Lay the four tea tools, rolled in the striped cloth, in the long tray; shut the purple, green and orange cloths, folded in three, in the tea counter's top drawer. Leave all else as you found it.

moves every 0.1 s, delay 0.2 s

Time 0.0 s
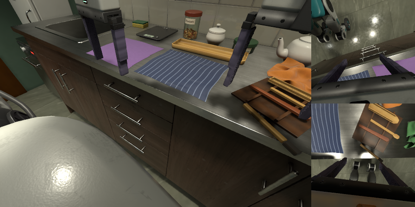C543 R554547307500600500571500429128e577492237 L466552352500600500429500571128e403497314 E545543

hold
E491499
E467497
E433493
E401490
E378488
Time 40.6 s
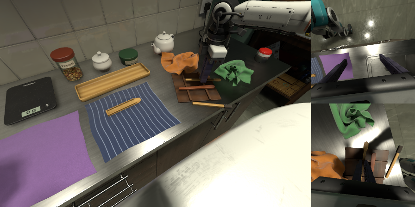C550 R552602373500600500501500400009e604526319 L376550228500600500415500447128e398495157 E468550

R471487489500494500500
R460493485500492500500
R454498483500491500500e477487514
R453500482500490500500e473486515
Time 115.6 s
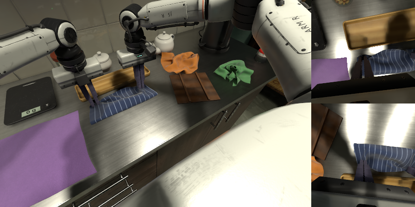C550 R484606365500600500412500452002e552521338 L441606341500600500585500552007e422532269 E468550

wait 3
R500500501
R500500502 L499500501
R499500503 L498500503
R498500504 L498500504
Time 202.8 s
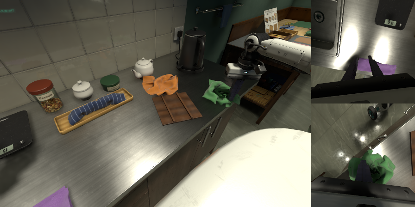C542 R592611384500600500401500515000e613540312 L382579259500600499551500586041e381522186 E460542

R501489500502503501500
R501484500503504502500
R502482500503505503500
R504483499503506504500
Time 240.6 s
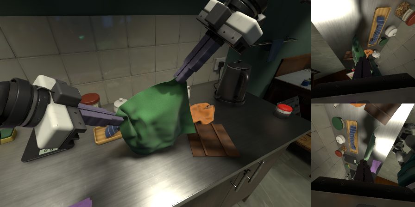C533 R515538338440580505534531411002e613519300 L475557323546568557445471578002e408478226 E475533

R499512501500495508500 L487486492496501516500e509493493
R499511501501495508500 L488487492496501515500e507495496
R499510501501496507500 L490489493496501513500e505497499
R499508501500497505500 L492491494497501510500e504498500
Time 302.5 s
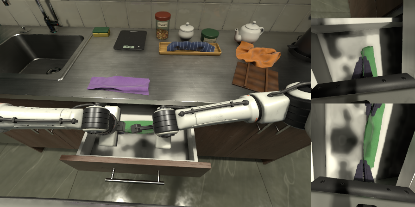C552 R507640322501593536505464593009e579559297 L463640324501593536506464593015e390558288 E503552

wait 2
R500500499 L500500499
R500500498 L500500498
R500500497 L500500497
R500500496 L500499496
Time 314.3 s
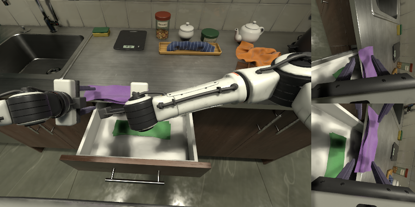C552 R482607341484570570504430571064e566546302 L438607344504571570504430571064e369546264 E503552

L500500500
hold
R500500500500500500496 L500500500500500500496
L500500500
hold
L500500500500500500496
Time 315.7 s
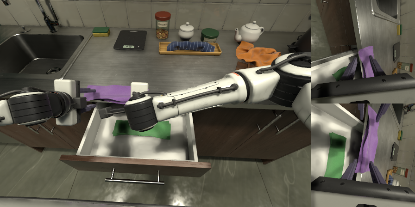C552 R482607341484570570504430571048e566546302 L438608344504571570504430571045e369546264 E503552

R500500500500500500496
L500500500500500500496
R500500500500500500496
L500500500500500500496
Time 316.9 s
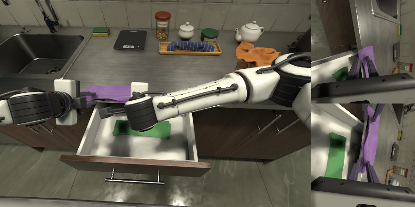C552 R482607341484570570504430571024e566546302 L438608344504571570504430571021e369546264 E503552

R500500500500500500496
L500500500500500500496
R500500500500500500496
L500500500500500500497
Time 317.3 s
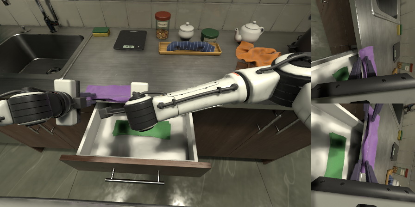C552 R482607341484570570504430571016e566546302 L438608344504571570504430571013e369546264 E503552

R500500500500500500497
L500500500500500500497
R500500500500500500497
L500500500500500500497
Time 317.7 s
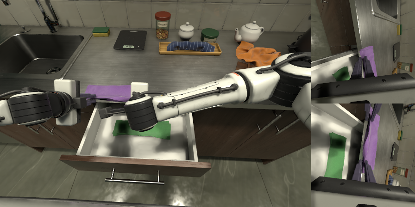C552 R482607341484570570504430571010e566546302 L438608344504571570504430571005e369546264 E503552

R500501500500500500497
hold
hold
hold
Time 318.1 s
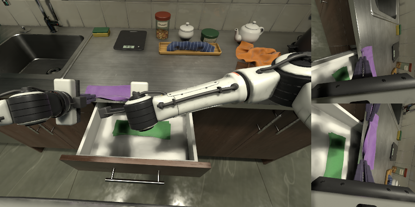C552 R482606342484569571504429570003e566546303 L438607344504571571504429570003e369546264 E503552

L499502499499500500506
R500503499498500500506 L499501498
R500500498 L500499498498500500500
R500498497497500500500 L500498498
R500495497497500500500 L500495498498500500500
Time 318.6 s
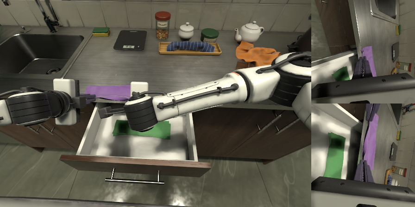C552 R482606341484569571504429570003e566545302 L438606344504571571504429571003e369545264 E503552

R500492498498500500500 L500491497498500500500
R500489497498500500500 L500489496497500500500
R500487496497500500500 L501488496497500500500
R501486494496500500500 L502487493496500500500
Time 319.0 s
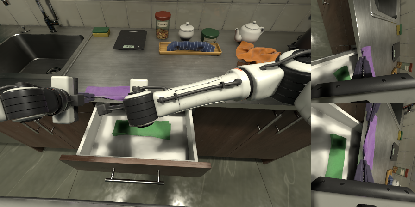C552 R482603340484572568504432573003e567543303 L438603342504573568504432573003e369544263 E503552

R502486491494500500500 L502485491494500501500
R504486488492500501500 L503485489492500501500
R506486487491500501500 L506486487491500500500
R510490485490500499500 L510490484490500500500
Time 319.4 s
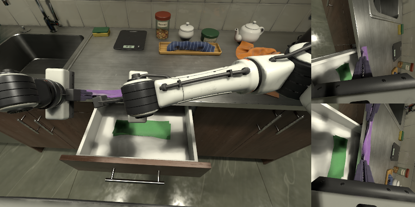C552 R482597337483576562504437578003e569540303 L439597339503578562505437578003e369541265 E503552

R514495483489501498500 L515495482489500501500
R520502482489502497500 L520503482489500501500
R525508481488503496500 L525508481488499501500e517499530
R526512480487503496500 L526512481488499501500
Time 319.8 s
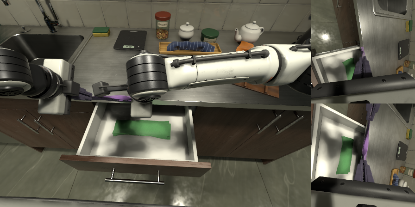C552 R488594330485585550504450586003e574538302 L444594332503587550505450586003e373540273 E503552

R526515481488502495500e513501497 L525514481488500501500
R523519483489502495500 L523519483489500500500
R520523485490502494500 L520523485491500500500
R517527487491502494500 L517527487491500500500
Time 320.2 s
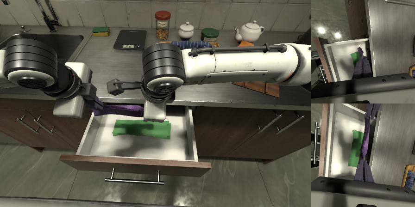C552 R499599321492593535505466594003e580538301 L455599324501594534505466594003e382541285 E503552

R514528488492502494500 L514528488492500500500
R510526491493501496500 L510526491494500500500
R506524493495501498500 L506524493496501500500
R503521495 L503521495497500500500
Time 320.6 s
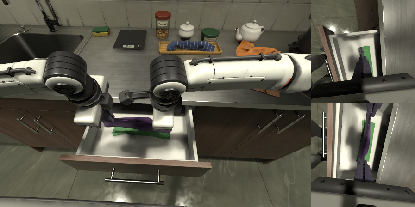C552 R506610315501598522505478597003e580544300 L462610318501598522505478598003e388546290 E503552

R501517497498500500500 L501517497498500500500
R501513498 L500514498
R500511498499500500500 L500511498
R500507499 L499507499499500500500
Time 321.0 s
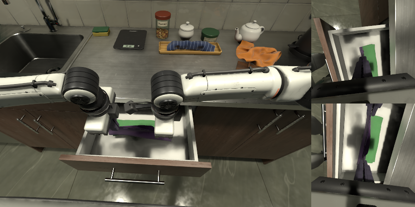C552 R507619314502598517506482598003e581548299 L463619316501598517505483598003e389550290 E503552

R500504500 L500504500
R500502500 L500502500
hold
hold
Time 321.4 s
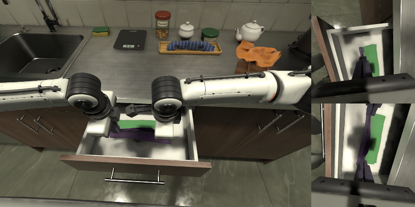C552 R507622313502599517506483598003e581549299 L463622316501599516506483598003e389551289 E503552

hold
hold
R500500501 L500500501501500500500
R500501503501500500500 L500500503
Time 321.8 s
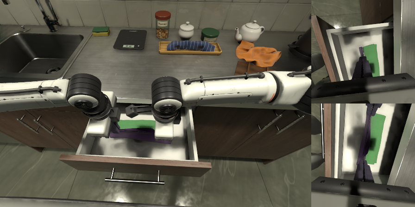C552 R507622313502599517506483598003e581549299 L463622316501599517506483598003e389551289 E503552

R500502506502500500500 L500502506502500500500
R501502508503500500500 L501503509503500500500
R501503509504500500500 L500504509504500500500
R501505509504500500500 L500504508504500500500
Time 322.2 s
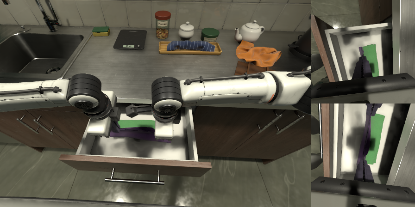C552 R507622315502598519506481598003e581549299 L463622318501598519506481598003e389552289 E503552

R500507502 L500506502e499499499
R500507496 L500507496
R500506491499500500500 L500506491499500500500
R500506488498500500500 L499505488498500500500
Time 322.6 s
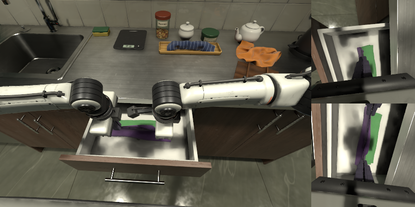C552 R507625317502597523506477597003e581551299 L463625320501597523505477597003e389553289 E503552

R500506487497500500500 L499505487497500500500
R499506487497500500500 L499506486497500500500
R499506487497500500500 L499506487497500500500
R499507487497500500500 L499507488497500500500
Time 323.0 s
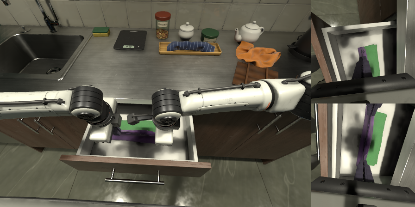C552 R507628311501598520506480598003e581553298 L463628314501598520505480598003e389554288 E503552

R500508488497500500500 L499508488497500500500
R500508489497500500500 L499509488497500500500
R500508489497500500500 L500509489497500500500
R499509490497500500500 L500509490497500500500
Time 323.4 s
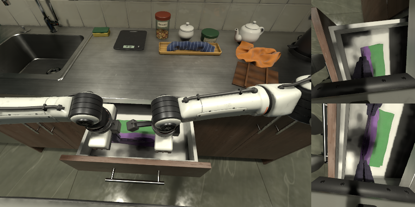C552 R507631307501599516505484599003e580556297 L462631309501599516506484599003e388556287 E503552

R499510491497500500500 L500509491497500501500
R500509492497500500500 L499509492497500501500
R500509493497500500500 L499509493497500500500
R500509493497500500500 L500509493497500500500
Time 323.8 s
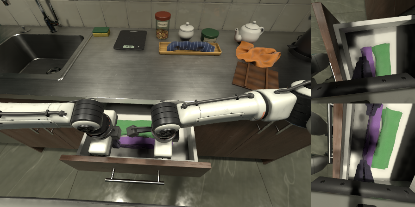C552 R506635302501599512506488599003e580558297 L462635305500599512506488599003e389558287 E503552

R500509494497500500500 L500508494497500500500
R500507496 L500507495
R500504497499500500500 L499505497499500500500
R500502497499500500500 L499502498
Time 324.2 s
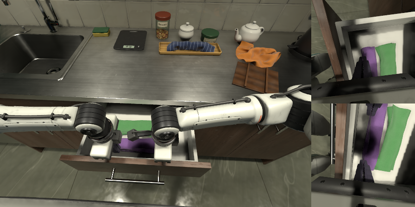C552 R506639300501600507506492600003e580561296 L462639302500600507506493600003e389559286 E503552

L500501499
R500501500
hold
hold
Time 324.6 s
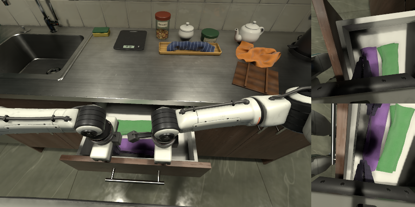C552 R506640299501600507506493600003e580561296 L462640301500600507506493600003e389560286 E503552

hold
R500500500500500500513 L500500500499500500513
hold
L500500500500500500500
hold
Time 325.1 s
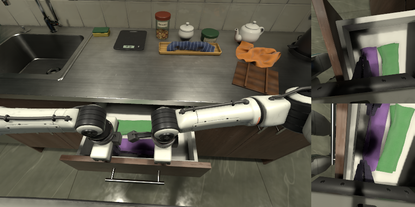C552 R506640299501600507506493600007e580561296 L462640301500600506506494600003e389560286 E503552

L500500500
hold
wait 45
R500500499498500500500 L500500499498500500500
R500499498496500500500 L500499498497500500500
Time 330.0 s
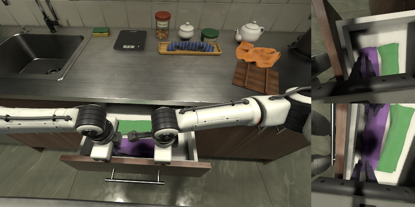C552 R506640299501600507506493600016e580561296 L462640301500600506506494600016e389560286 E503552

R500498497495500501500 L500498498495500500500
R500497496494500501500e501496501 L500496496493500501500
R500493496493500500500 L500493496493500501500
R499489496493500500500 L499489496494500500500
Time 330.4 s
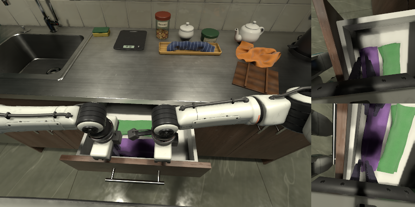C552 R506639298500600500506500600016e580561296 L462639300500600500505500600016e390559287 E503552

R499483498 L499483498496500500500
R501478500 L500478500
R502473503 L501474503
R503469507 L500470506501500500500
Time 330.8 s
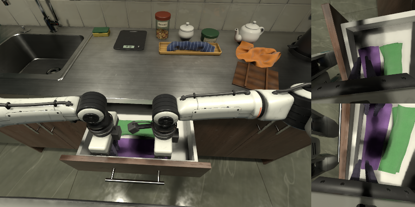C552 R506633297500600493506507600016e581557297 L462633299499600493506507600016e390556288 E503552

R506464512502500500500 L500466509503500500500e499481505
R509460515505500500500 L501463511504500500500
R511458516505500499500 L501462514505500500500
R512458518505500499500 L501463515505500499500
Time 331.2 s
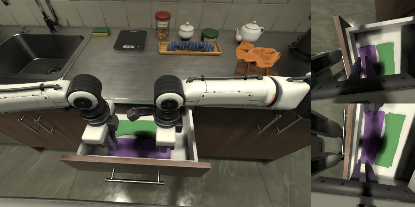C552 R508619300500600496506504600016e584549298 L462619302500600496506504600016e389549290 E503552

R518463521505500499500 L501468516504500498500
R525470524505500500500 L501474516504500497500
R533477527506500500500e527481489 L501480516504500494500
R538482530506500499500e530485486 L501484516503501493500
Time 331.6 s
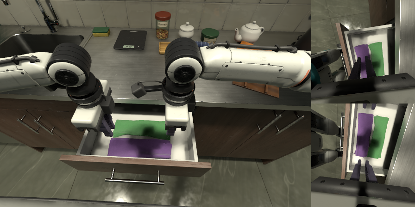C552 R515601309501600504506496600016e591540297 L463604309502600503506497600016e388543290 E503552

R540484531506500499500 L500486517503501492500
R540485531506500499500 L501486518504501492500
R540485531507500499500 L501487517504501492500
R540485531507500499500 L501487518504501492500
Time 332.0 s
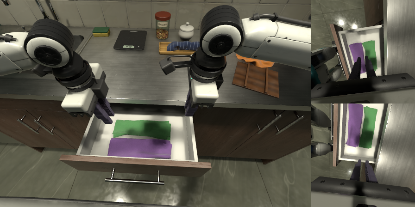C552 R534592323501599514505486599016e604535290 L463596317514599509506490599016e383541286 E503552

R541485532506500499500 L501487518503501492500
R541485531506500500500 L501487518503501492500
R541485531507500500500 L501487517504501492500
R540485531507500499500 L501487516504500492500
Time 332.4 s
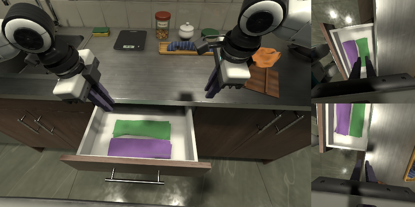C552 R549587336501598522505478597016e613533282 L463591324525596513506485599016e380540282 E503552

R540490531506501498500e511495488 L502489514503500492500
R539495531506501498500 L502492512502501493500
R539499530506500497500 L502493510501502494500
R539501529505500497500 L502493509501502494500
